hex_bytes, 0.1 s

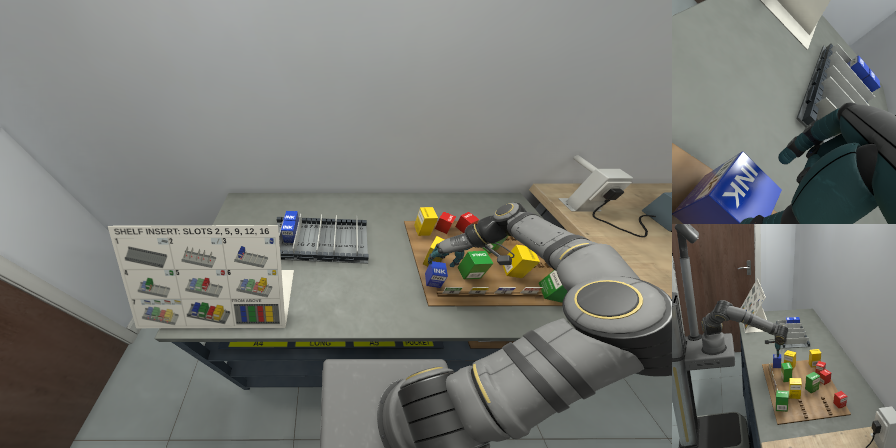R 314 579 400, 0 100 0, -99 -1 16, 33, tips 13 8 104, 13 70 105, 5 36 62. Base. Head 0 46. Camera 682, 0 72 70, 100 0 0

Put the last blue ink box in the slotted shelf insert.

80C7FF827800800800963800800800800800800800800800800800800800800
